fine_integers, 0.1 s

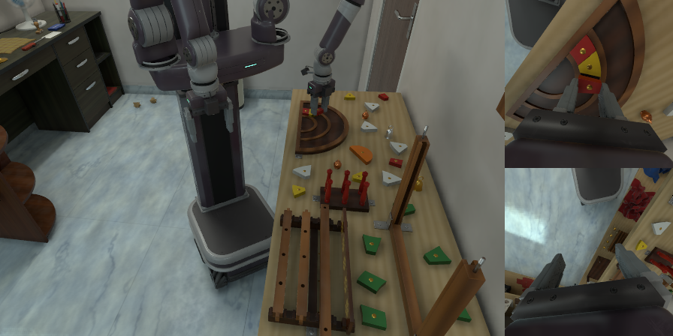R 325 -128 232, 0 0 -100, 0 100 0, 94. L 120 370 54, 0 0 -100, -5 100 0, 39. Base. Camera 1078 -322 745, -71 29 -65, 41 91 -4
32504,-12770,23245,0,-31401,30,9400,11960,36983,5421,861,-31397,8,3946,0,0,0

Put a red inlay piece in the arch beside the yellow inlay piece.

32502,-12754,23250,0,-31407,14,9400,11987,37031,4891,882,-31395,8,3452,14,-3,-4
